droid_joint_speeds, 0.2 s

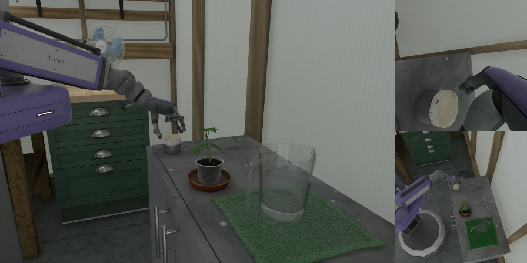R joints -85 72 8 -54 -53 32, 230 524 874, 56 -23 -80, 38 92 0, 81, tips 15 -1 122, 24 93 122, 6 96 123, -8 31 78, -19 33 70. Torso joints 698. Camera 738 -324 1183, -41 86 -30, 90 43 0

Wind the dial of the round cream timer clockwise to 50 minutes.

[0.00, -0.09, 0.017, -0.06, 0.06, 0.09, 0.17, 0.000, -0.001, -0.003, 0.000, 0.011, 0.002, 0.000, -0.010, 0.000, 0.000, 0.000, 0.000, 0.000, 0.000, 0.000, 0.000]
